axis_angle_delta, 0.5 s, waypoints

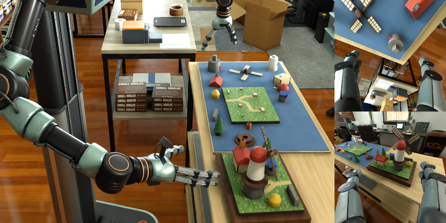R 461 -327 190, 65 70 -29, 74 -67 3, 126, tips 0 -75 146, 12 74 147, -12 74 147. L 376 570 144, -8 21 -97, -79 -61 -7, 126, tips 0 75 145, 12 -74 147, -12 -74 147. Base. Camera 608 -1131 862, -23 81 -53, 96 27 0

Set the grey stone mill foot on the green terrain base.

right position: 0.0 0.0 0.0; rotation: 0.24 -0.96 0.12 0.1
left position: -0.8 -0.8 0.1; rotation: -0.45 0.37 0.81 6.8; thumb: 0.0 0.0 0.0; index: 0.0 0.0 0.0; middle: 0.0 0.0 0.0
